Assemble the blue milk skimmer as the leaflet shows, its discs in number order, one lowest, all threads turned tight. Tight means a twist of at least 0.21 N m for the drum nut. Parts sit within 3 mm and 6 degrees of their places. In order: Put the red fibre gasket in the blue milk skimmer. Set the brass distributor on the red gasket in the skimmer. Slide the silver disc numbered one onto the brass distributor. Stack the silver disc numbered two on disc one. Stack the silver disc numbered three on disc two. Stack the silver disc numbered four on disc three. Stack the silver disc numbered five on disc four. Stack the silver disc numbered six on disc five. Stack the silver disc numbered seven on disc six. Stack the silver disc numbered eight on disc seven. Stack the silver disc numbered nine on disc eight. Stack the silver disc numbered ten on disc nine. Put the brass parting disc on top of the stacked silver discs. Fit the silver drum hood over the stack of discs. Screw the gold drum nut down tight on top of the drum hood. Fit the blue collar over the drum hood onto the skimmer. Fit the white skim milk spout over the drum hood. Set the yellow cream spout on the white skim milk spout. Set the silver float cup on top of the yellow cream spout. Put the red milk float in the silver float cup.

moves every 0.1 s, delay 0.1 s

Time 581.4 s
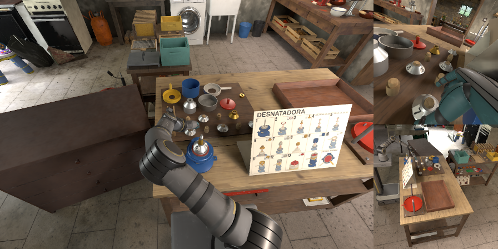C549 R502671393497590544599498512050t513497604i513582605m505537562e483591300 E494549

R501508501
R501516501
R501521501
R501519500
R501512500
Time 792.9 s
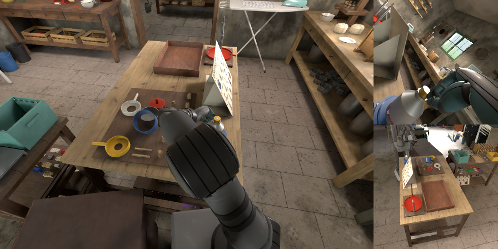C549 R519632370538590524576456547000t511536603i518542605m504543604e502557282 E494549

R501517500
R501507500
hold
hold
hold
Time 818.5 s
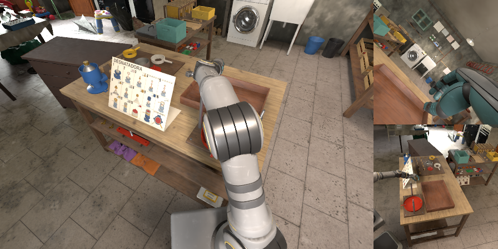C549 R531604412524588542543452577016t513525605i518554605m504553605e517557295 E494549

B495442523
B496446521
B496451520
B496457518
B497462516
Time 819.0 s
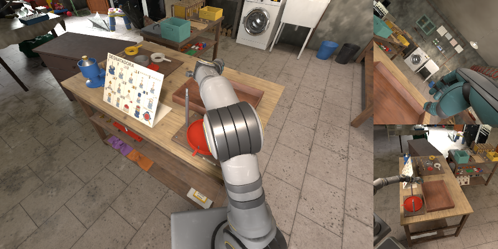C549 R531604412524588542543452577016t513525605i518554605m504553605e516557295 E494549

B498467513
B498472511
B498479509
B498485506
B499491504
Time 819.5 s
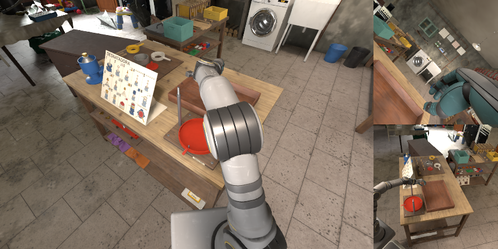C549 R531604412524588542543452577016t513525605i518554605m504553605e516557295 E494549

hold
B500497501
B500495503
B500491505
B500487508
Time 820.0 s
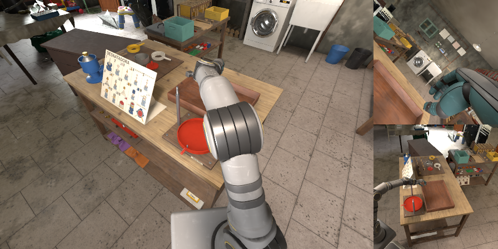C549 R531604412524588542543452577016t513525605i518554605m504553605e517557295 E494549

B500483510
B501480512
B501476513
B501473516
B501469518
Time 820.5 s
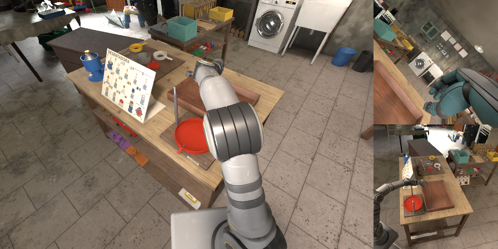C549 R531604412524588542543452577016t513525605i518554605m504553605e517557295 E494549

B501466520
B501462522
B502459524
B502456526
B502453528
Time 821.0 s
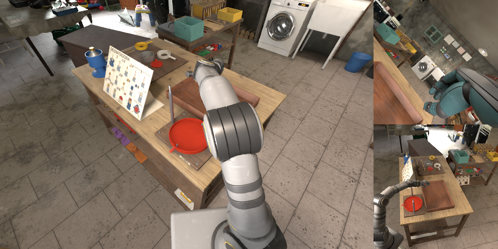C549 R531604412524588542543452577016t513525605i518554605m504553605e517557296 E494549

B502450530
B502447531
B503444532
B503441534
B503439536
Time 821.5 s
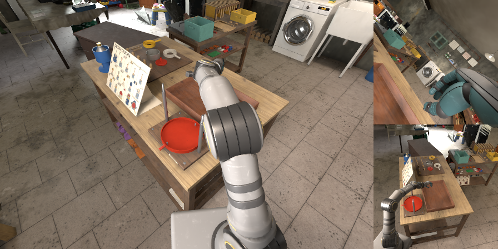C549 R531604412524588542543452577016t513525605i518554605m504553605e517557296 E494549

B503437537
B503435539
B504432540
B504430541
B504428542
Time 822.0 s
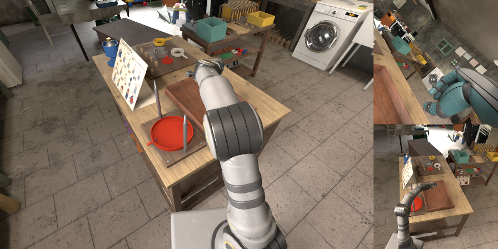C549 R531604412524588542543452577016t513525605i518554605m504553605e517557296 E494549

B504427543
B504425544
B504423545
B505422546
B505421546
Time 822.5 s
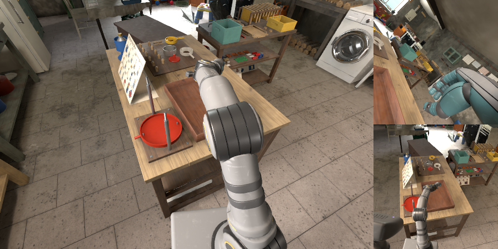C549 R531604412524588542543452577016t513525605i518554605m504553605e517557295 E494549

B505420547
B505420547
B505419548
B505419548
B505418548
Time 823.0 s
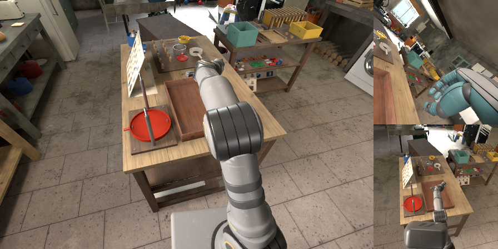C549 R531604412524588542543452577016t513525605i518554605m504553605e517557295 E494549

B505418548
B505418548
B505418548
B505419548
B505419547
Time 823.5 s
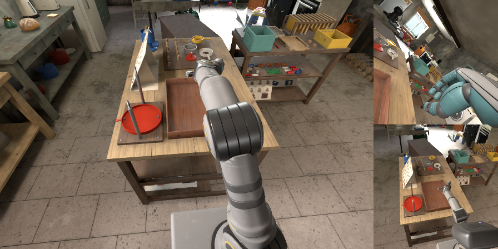C549 R531604412524588542543452577016t513525605i518554605m504553605e517557295 E494549

B504420547
B504421546
B505422546
B505423545
B504424545
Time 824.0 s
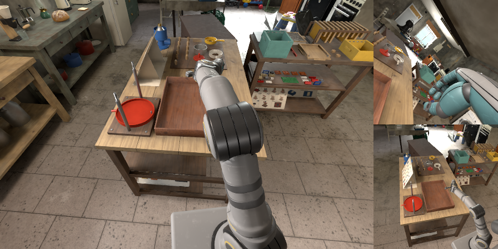C549 R531604412524588542543452577016t513525605i518554605m504553605e517557296 E494549

B504426544
B504428542
B504430541
B504431540
B504433539
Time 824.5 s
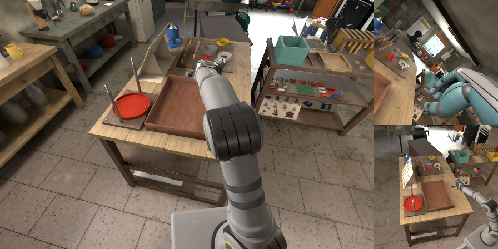C549 R531604412524588542543452577016t513525605i518554605m504553605e517557295 E494549

B503436538
B503438537
B503440535
B503443533
B502446531
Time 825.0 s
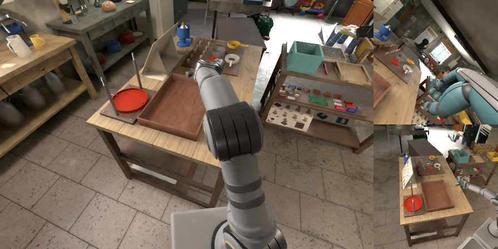C549 R531604412524588542543452577016t513525605i518554605m504553605e517557295 E494549

B502449530
B502452529
B502455527
B502458525
B502461522
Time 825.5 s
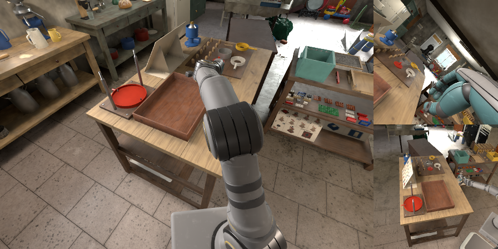C549 R531604412524588542543452577016t513525605i518554605m504553605e516557295 E494549

B501464521
B501468519
B501472517
B501475514
B500478513
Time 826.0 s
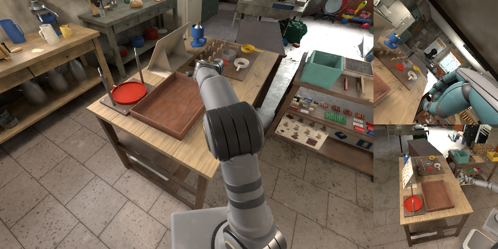C549 R531604412524588542543452577016t513525605i518554605m504553605e516557295 E494549

B500482511
B500486508
B501489506
B501493504
B500496502
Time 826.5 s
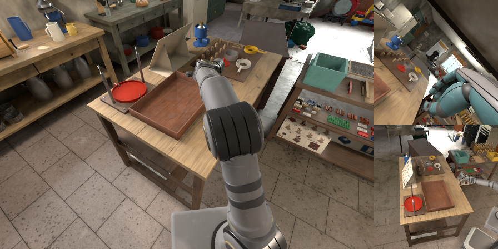C549 R531604412524588542543452577016t513525605i518554605m504553605e517557295 E494549

B500496503
B501491509
B502483516
B504474524
B505466531
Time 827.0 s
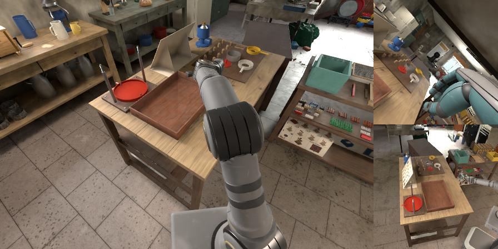C549 R531604412524588542542452577016t513525605i518554605m504553605e517557295 E494549

B506459538
B507452544
B509446551
B510441556
B511436560
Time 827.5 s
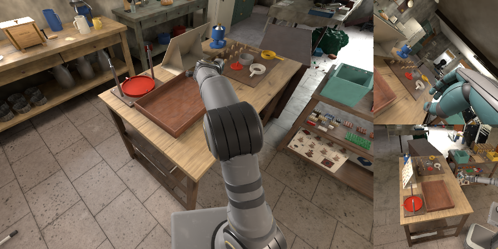C549 R531604412524588542543452577016t513525605i518554605m504553605e517557296 E494549

B512431564
B513428567
B514426569
B514425570
B514425571
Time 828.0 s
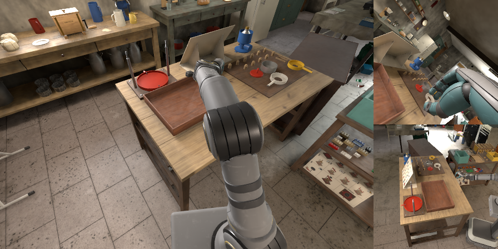C549 R531604412524588542543452577016t513525605i518554605m504553605e517557296 E494549

B514425570
B513426569
B513429567
B512433563
B511437559
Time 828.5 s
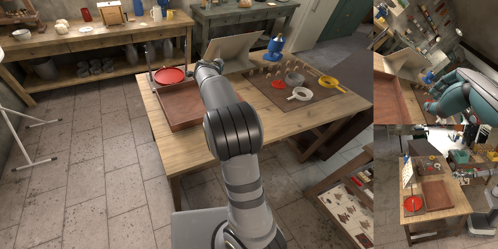C549 R531604412524588542543452577016t513525605i518554605m504553605e516557296 E494549

B510441555
B509447550
B507454543
B506461537
B505468530
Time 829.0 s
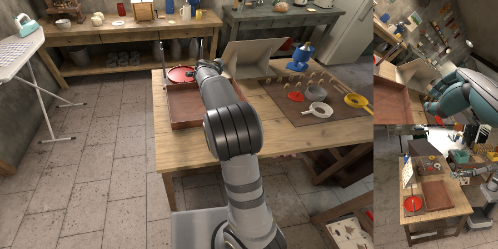C549 R531604412524588541543452577016t513525605i518554605m504553605e516557295 E494549

B503475523
B502484515
B501492507
hold
hold
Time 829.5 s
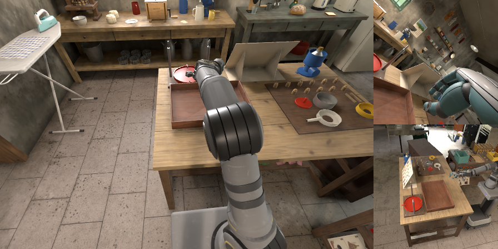C549 R531604412524588542543452577016t513525605i518554605m504553605e516557295 E494549

hold
hold
hold
B505497500
B516491499
B529484498
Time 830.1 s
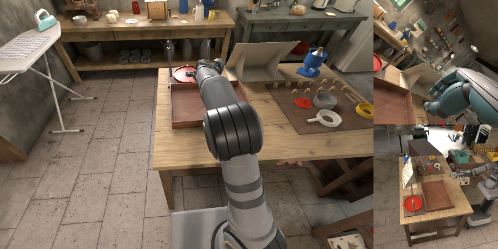C549 R531603413524588542543452577016t513525605i518554605m504553605e517557296 E494549

B541477497
B549472497
B554469497
B555469496
B552470496
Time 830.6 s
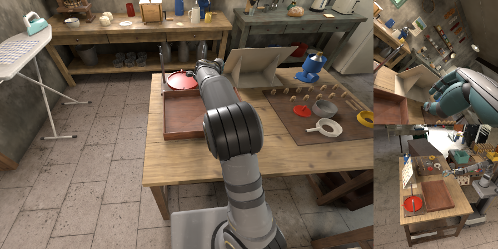C549 R531604412524588542543452577016t513525605i518554605m504553605e517557295 E494549

B545474497
B535480498
B523487498
hold
hold
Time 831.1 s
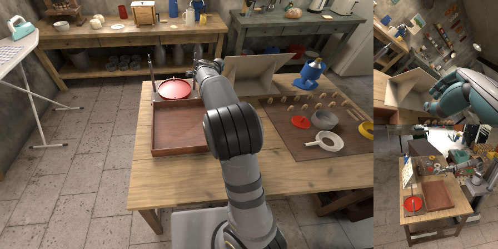C549 R531604412524588541543452577016t513525605i518554605m504553605e516557294 E494549

hold
hold
hold
hold
hold
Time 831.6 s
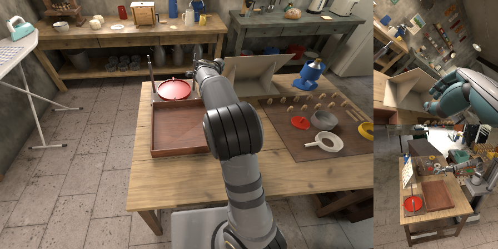C549 R531604412524588541543452577016t513525605i518554605m504553605e517557295 E494549

R513499497499500501500
R527499493497500503500
R545498487495499505500
R558497483493499507500
R566497481492499508500
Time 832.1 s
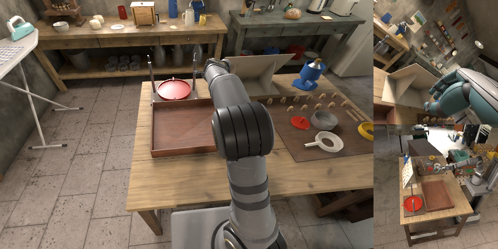C549 R540604410521590538544456579016t513525605i518554605m504553605e520555294 E494549

R570497481491499508500
R570498480492499508500
R570499480492499507500
R569502479493499507500
R569505479494499506500
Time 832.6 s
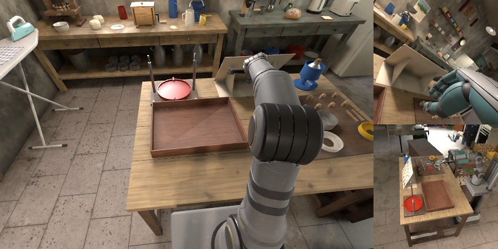C549 R567603401511595528547470583016t513525605i518554605m504553605e534552290 E494549

R569509479495499505500
R569511479496499504500
R568515479496499503500
R567518478
R566521478498499502500
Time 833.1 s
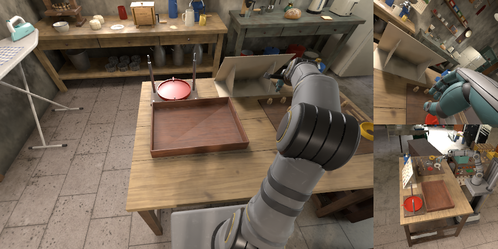C549 R594608393504598522548479585016t513525605i518554605m504553605e547553290 E494549

R564524478
R563527478501500500500
R561531478502500498500
R559534478503500497500
R558536479503500496500
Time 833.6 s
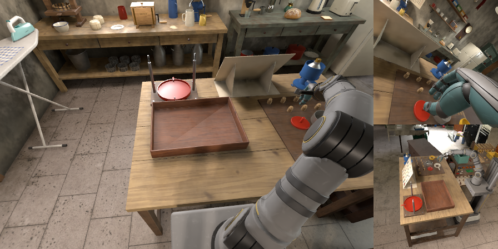C549 R620618384503598521547480586016t513525605i518554605m504553605e561558290 E494549

R556539479504500496500
R554541479505500495500
R553543479506500494500
R552543479506501494500
R552544479506501494500
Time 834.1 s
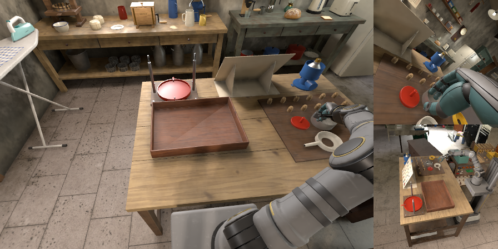C549 R642634375509596527545472585016t513525605i518554605m504553605e578569285 E494549

R552544479507501494500
R552545480507500494500
R551545480507500494500
R545548482506500495500
R536550485504501496500
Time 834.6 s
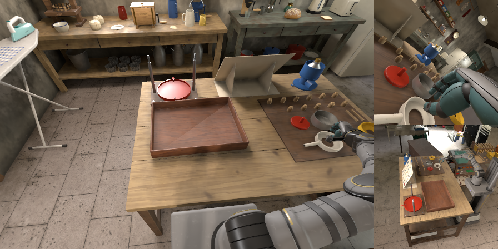C549 R664652367517592535543461582016t513525605i518554605m504553605e593590277 E494549

R524547490503501497500
R513540494
R505526497
hold
hold
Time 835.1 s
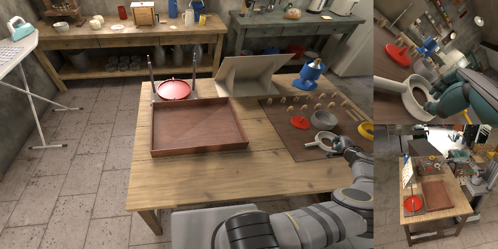C549 R672669364520590538542457580016t513525605i518554605m504553605e597610277 E494549

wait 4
R499499501
hold
hold
R498509501
R498518501
R498523501
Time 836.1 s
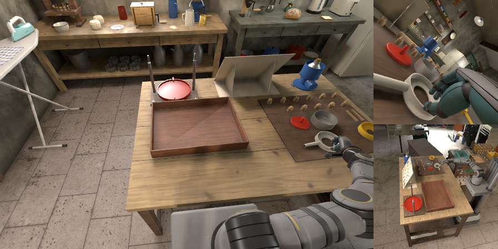C549 R672670364520590538542457580016t513525605i518554605m504553605e597611277 E494549

R498521500
R499514500
hold
hold
hold
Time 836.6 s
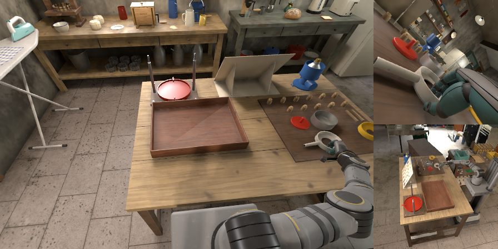C549 R671677364520590539542457580016t513525605i518554605m504553605e597617278 E494549

hold
Rt500505500i500495500m500495500
hold
Rt500505500i500494500m500495500
Rt500505500i500494500m500495500
Rt500505500i500494500m500495500
Rt500505500i500494500m500494500
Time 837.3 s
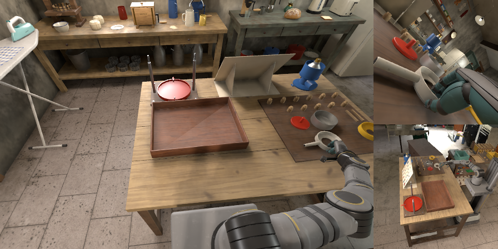C549 R671677364520590538542457580004t513531605i518547606m504548606e597617278 E494549

R499498501t500502499i500497499m500499499
R499495501t500506497i499495497m500499498
R499487501t501511496i499494497m500498498
R498476501t502512496i500497498
R492464503500498500500t502513496m500497499
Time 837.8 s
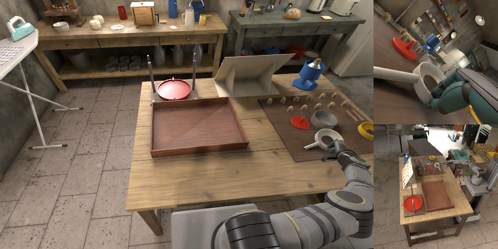C549 R671676364520590538542457580000t512531605i517541605m504545605e597616278 E494549

R484454506500497500500t502512496m500496499
R471451511500494500500
R458453517500492500500
R448459521500490500500
R442463523500489500500
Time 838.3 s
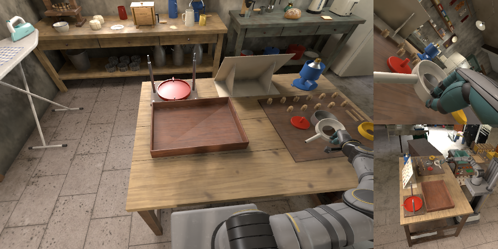C549 R664659367518590539538457582000t512532605i518541605m504545606e597600273 E494549

R440466524500489500500
R439466524500488500500
R440467524500488500500
R439467524500488501500
R440467524500488501500
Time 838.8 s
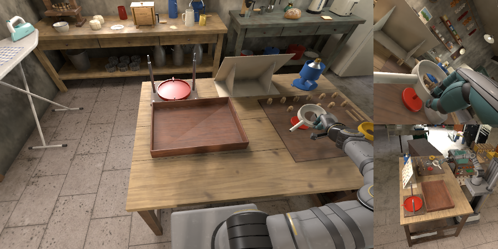C549 R640645376513590542525456587000t512532605i518541605m504545606e593586271 E494549

R439467524500488501500
R440467524500488500500t503512496
R439467524500488500500
R439466525500489500500
R440467524500489500500
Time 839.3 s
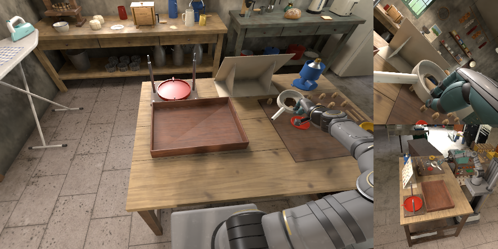C549 R615631386505590543510456589000t512532605i518541605m504545606e586574274 E494549

R439466525500489500500
R440467524500488500500
R440466524500488500500
R440467524500488501500
R440467524500489501500
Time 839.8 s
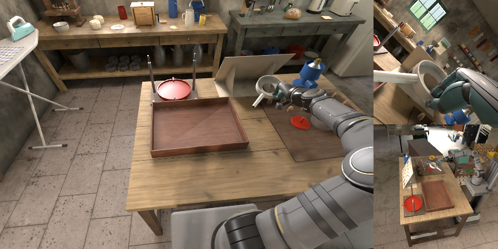C549 R591618396499590543496457590000t512532605i518541605m504545606e577565279 E494549

R440467524500489500500
R446470522501490500500
R455475518501491500500
R469482513
hold
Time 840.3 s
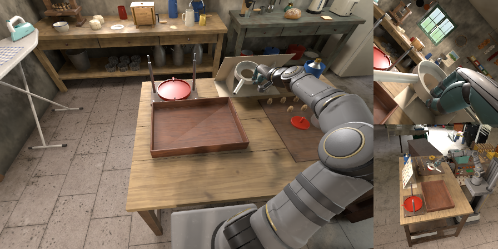C549 R568606405492590543483457588000t512532605i518541605m504545606e568561286 E494549

R493495503500498500500
R499499501500499500500
hold
hold
hold
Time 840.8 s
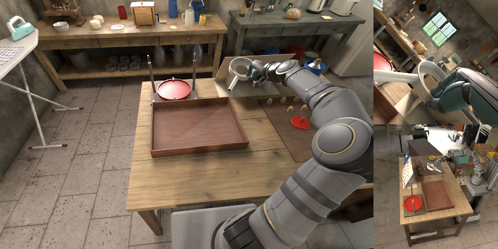C549 R564603407491590542480457588000t512532605i518541605m504545606e566560288 E494549

hold
R501500500
Rt504513496
hold
R500500500
hold
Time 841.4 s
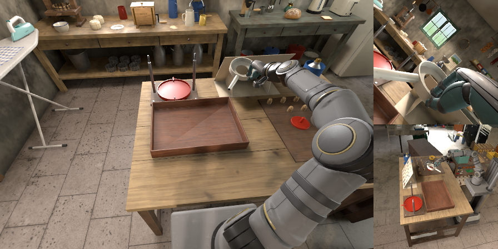C549 R564603407491590542480456588000t513532605i518542605m504545606e566560288 E494549

hold
B499501498
B496505493
B492512486
B488519478
